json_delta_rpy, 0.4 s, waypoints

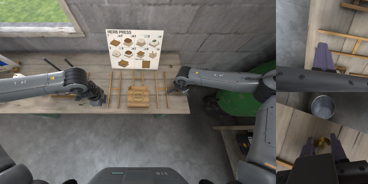R 508 -342 56, 24 -42 -88, -87 -49 -1, 37. L 380 229 132, 0 0 -100, 100 0 0, 0. Base. Head 0 69. Camera 216 0 728, 37 0 -93, 0 -100 0

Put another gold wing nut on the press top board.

{"right": {"position": {"x": -38.1, "y": 125.2, "z": 17.7}, "rotation": {"roll": 23.2, "pitch": 13.1, "yaw": 0.4}, "grip": 0.29}, "left": {"position": {"x": -0.1, "y": 0.4, "z": 0.0}}, "base": {"forward": 0.0, "left": -0.2, "turn_left": 0.0}, "head": {"pan": -0.2, "tilt": -0.1}}
